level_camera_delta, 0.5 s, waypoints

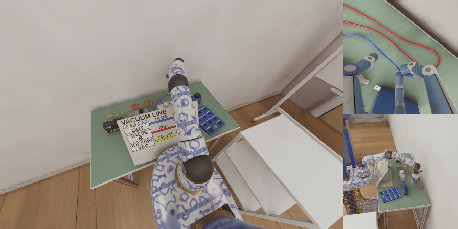R 30 669 720, -6 100 -1, 90 6 44, 39, tips 0 -63 147, 10 1 138, -9 1 137. Base. Head -22 54. Camera 718, 0 81 59, 100 0 0

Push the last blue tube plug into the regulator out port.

R386426444502435498484t500500500i491499495m509499495 B500500500
